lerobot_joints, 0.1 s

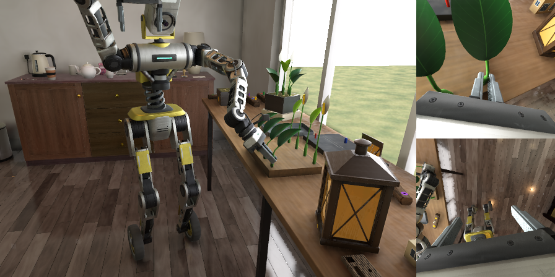R joints 154 21 -133 68 -34 105 -149, 429 -183 1313, 0 0 -100, 0 -100 0, 110. L joints 84 7 -123 47 56 -63 105, 673 209 864, 54 49 -68, 68 -74 0, 11. Torso joints 430. Base. Camera 1439 -457 1315, -83 43 -35, 46 89 1
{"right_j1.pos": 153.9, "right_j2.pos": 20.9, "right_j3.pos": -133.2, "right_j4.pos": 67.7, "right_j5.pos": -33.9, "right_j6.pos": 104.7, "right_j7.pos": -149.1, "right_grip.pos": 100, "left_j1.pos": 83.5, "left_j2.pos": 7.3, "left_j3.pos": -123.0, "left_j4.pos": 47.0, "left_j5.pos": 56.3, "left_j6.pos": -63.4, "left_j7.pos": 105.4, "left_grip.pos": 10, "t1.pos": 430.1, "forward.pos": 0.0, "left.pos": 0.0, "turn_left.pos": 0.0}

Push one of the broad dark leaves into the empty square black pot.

{"right_j1.pos": 153.9, "right_j2.pos": 20.9, "right_j3.pos": -133.2, "right_j4.pos": 67.8, "right_j5.pos": -33.9, "right_j6.pos": 104.7, "right_j7.pos": -149.1, "right_grip.pos": 100, "left_j1.pos": 86.3, "left_j2.pos": 9.0, "left_j3.pos": -122.0, "left_j4.pos": 50.9, "left_j5.pos": 56.5, "left_j6.pos": -65.5, "left_j7.pos": 105.2, "left_grip.pos": 0, "t1.pos": 430.2, "forward.pos": 0.0, "left.pos": 0.0, "turn_left.pos": 0.0}
